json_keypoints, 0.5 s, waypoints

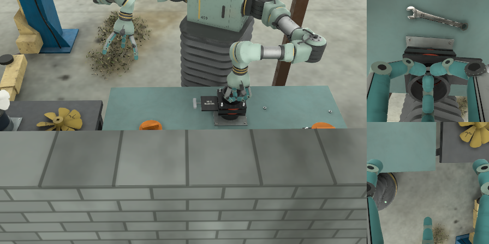R 431 -322 1073, 33 -9 -94, -9 -99 6, 142, tips 0 -82 147, 71 41 147, -71 41 147. L 465 247 1010, 1 0 -100, 85 -52 0, 9, tips 0 13 132, 11 -6 132, -11 -6 132. Base. Camera 1504 475 1979, -62 -28 -73, -41 91 -1
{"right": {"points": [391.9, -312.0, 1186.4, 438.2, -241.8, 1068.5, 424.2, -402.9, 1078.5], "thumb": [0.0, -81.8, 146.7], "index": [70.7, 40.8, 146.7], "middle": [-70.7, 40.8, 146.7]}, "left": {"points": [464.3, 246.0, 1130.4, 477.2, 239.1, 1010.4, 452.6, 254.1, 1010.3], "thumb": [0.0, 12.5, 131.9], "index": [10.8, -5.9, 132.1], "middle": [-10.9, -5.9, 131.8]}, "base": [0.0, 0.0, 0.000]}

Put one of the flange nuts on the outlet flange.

{"right": {"points": [392.0, -313.0, 1185.9, 438.3, -242.6, 1068.2, 424.4, -403.8, 1077.9]}, "left": {"points": [472.9, 191.0, 1102.9, 482.9, 187.2, 983.0, 464.2, 194.2, 982.9], "thumb": [0.0, 11.0, 130.6], "index": [6.6, -4.3, 129.4], "middle": [-7.8, -4.2, 129.8]}}
